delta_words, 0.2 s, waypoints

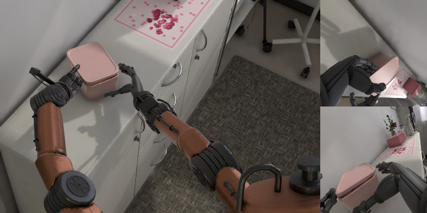R -36 1296 1032, -92 24 31, 31 0 95, 81, tips 13 -22 98, 18 100 98, 3 100 99, -11 101 96. L -147 1254 1018, 44 -1 90, 18 -98 -9, 42, tips 13 -12 104, 17 -67 105, 3 -67 105, -11 -68 102. Camera 1365, 7 81 59, 100 -8 0

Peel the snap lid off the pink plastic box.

R left 2 near 1t500500499i500500500m500500500r500500500 L right 1 up 7 away 1 open 1t500499501i500500500m500500500r500501500
